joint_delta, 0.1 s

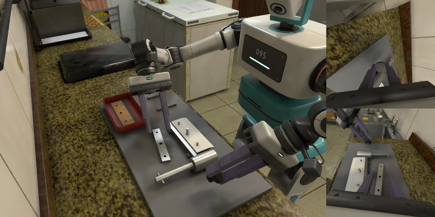R joints 68 20 -49 87 -93 78 -28, 526 58 69, 8 73 -67, 99 -10 0, 46. L joints 138 94 -126 137 -101 55 124, 451 277 70, 67 -32 -67, 67 -12 73, 36. Torso joints 379. Base. Camera 683 609 543, -25 -78 -58, -94 33 -5

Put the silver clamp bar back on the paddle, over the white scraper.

R480490488495484474491500 L500501500500500500499465 B500500500
